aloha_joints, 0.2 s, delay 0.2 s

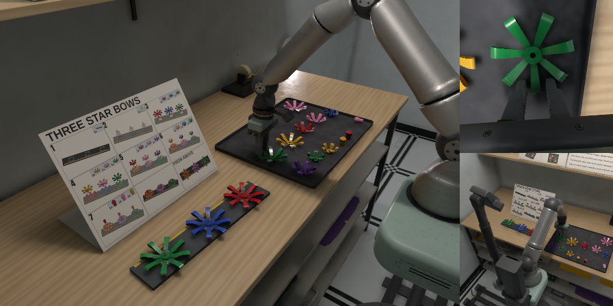R joints 10 40 11 103 -11 38 4, 562 -20 827, 0 0 -100, -4 100 0, 24. Torso joints 494. Camera 50 863 1455, 49 -68 -53, -81 -59 0
[0.182, 0.703, 0.188, 1.789, -0.195, 0.668, 0.074, 0.22, 0.494]

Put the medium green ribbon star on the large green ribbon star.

[0.183, 0.708, 0.186, 1.791, -0.196, 0.661, 0.073, 0.06, 0.494]
